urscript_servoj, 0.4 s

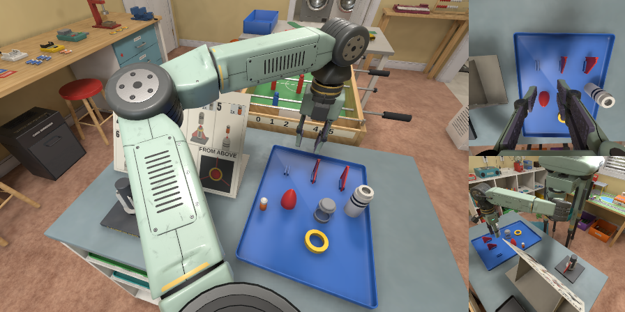R joints -33 110 80 100 68 96 -53, 680 -167 169, 0 0 -100, -28 -96 0, 36. Torso joints 557. Base. Head 3 45. Camera 237 5 549, 70 4 -71, 6 -100 0
servoj([-0.5831, 1.9261, 1.3982, 1.7471, 1.1893, 1.6702, -0.9329])
rq_move(178)
set_torso([0.557])
set_base([0.000, 0.000, 0.0000])
set_head([0.0580, 0.7867])

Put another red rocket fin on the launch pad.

servoj([-0.4417, 1.8560, 1.5081, 1.7119, 1.2873, 1.5912, -0.9924])
set_torso([0.558])
set_head([0.0561, 0.7862])
